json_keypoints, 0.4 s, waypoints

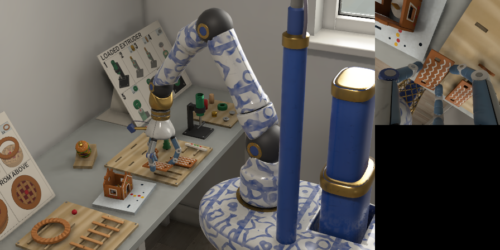R 439 -57 46, -2 18 -98, 4 -98 -18, 57, tips 0 -42 146, 27 20 145, -27 20 145. Base. Camera -475 1357 1085, 44 -76 -48, -88 -48 -4
{"arm": {"points": [441.0, -78.8, 164.4, 437.2, -19.4, 53.4, 440.1, -94.6, 39.4], "thumb": [0.0, -41.7, 146.2], "index": [27.3, 19.8, 145.2], "middle": [-27.2, 19.6, 144.9]}, "base": [0.0, 0.0, 0.000]}

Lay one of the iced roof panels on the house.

{"arm": {"points": [492.8, -63.3, 169.6, 482.0, 24.6, 83.0, 487.8, -28.1, 50.9], "thumb": [0.0, -30.8, 144.1], "index": [24.0, 13.1, 143.5], "middle": [-23.3, 13.6, 143.3]}, "base": [0.2, -0.1, 0.000]}
